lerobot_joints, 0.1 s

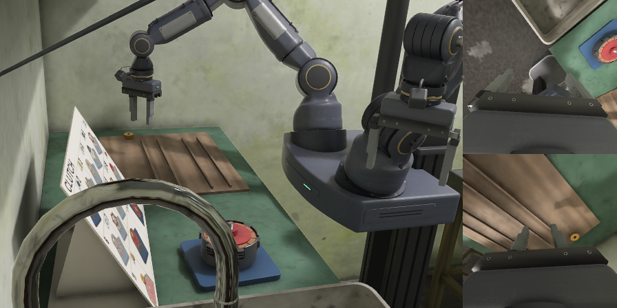R joints 19 39 3 78 -25 59 -52, 531 -378 126, 1 0 -100, 73 -68 0, 45. L joints 9 -27 -24 119 -28 77 18, 178 420 280, 0 0 -100, 71 -70 0, 110. Torso joints 533. Base. Camera 708 1115 611, -28 -89 -37, -96 28 6
{"right_j1.pos": 19.1, "right_j2.pos": 38.8, "right_j3.pos": 3.2, "right_j4.pos": 78.2, "right_j5.pos": -24.5, "right_j6.pos": 59.2, "right_j7.pos": -51.8, "right_grip.pos": 41, "left_j1.pos": 9.3, "left_j2.pos": -27.5, "left_j3.pos": -23.7, "left_j4.pos": 118.9, "left_j5.pos": -28.4, "left_j6.pos": 76.7, "left_j7.pos": 17.9, "left_grip.pos": 100, "t1.pos": 533.2, "forward.pos": 0.0, "left.pos": 0.0, "turn_left.pos": 0.0}

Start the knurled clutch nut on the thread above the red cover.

{"right_j1.pos": 24.1, "right_j2.pos": 42.0, "right_j3.pos": 3.2, "right_j4.pos": 69.1, "right_j5.pos": -23.0, "right_j6.pos": 62.9, "right_j7.pos": -58.0, "right_grip.pos": 41, "left_j1.pos": 9.4, "left_j2.pos": -27.5, "left_j3.pos": -23.7, "left_j4.pos": 118.9, "left_j5.pos": -28.4, "left_j6.pos": 76.7, "left_j7.pos": 17.9, "left_grip.pos": 100, "t1.pos": 533.2, "forward.pos": 0.0, "left.pos": 0.0, "turn_left.pos": 0.0}
